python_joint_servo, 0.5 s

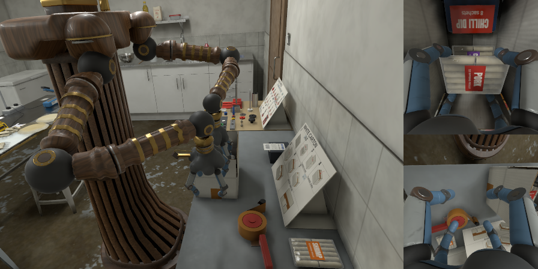R joints 85 70 -101 128 78 -83 -2, 484 -326 961, 0 26 -97, 70 69 18, 104, tips 0 -62 179, 62 0 179, 0 62 179, -62 0 179. L joints 13 82 -110 112 75 -75 -32, 475 -93 913, -1 1 -100, 70 72 0, 143, tips 0 84 179, 78 8 178, -8 -79 179, -82 -7 179. Torso joints 412. Base. Camera 629 -1102 1544, -18 88 -43, 98 17 -7
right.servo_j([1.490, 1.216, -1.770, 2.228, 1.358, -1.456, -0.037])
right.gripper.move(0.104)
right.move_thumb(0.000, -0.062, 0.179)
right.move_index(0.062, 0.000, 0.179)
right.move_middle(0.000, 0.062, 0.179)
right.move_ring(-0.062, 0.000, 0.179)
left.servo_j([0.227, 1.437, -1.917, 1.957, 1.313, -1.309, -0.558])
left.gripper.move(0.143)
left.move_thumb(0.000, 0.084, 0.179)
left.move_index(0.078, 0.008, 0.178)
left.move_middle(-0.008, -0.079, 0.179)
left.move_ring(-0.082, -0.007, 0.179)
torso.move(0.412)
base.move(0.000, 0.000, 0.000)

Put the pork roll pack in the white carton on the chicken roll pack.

left.servo_j([0.206, 1.332, -2.019, 1.855, 1.194, -1.227, -0.573])
left.gripper.move(0.128)
left.move_thumb(-0.002, 0.063, 0.179)
left.move_index(0.042, -0.016, 0.172)
left.move_middle(0.016, -0.044, 0.174)
left.move_ring(-0.044, 0.016, 0.174)
